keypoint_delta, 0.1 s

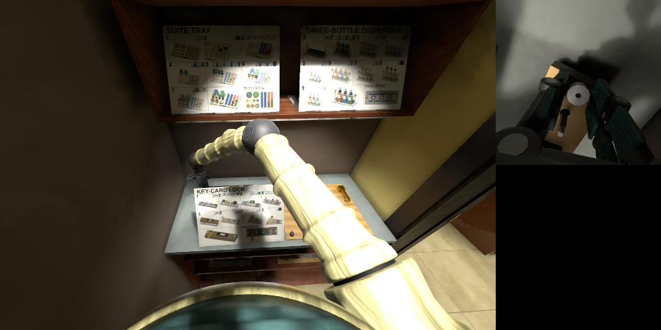R -265 777 675, 0 100 0, -24 0 97, 32. Base. Camera 842, 0 65 76, 100 0 0

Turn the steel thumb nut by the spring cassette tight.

R500499500502501495498501506 B500500500
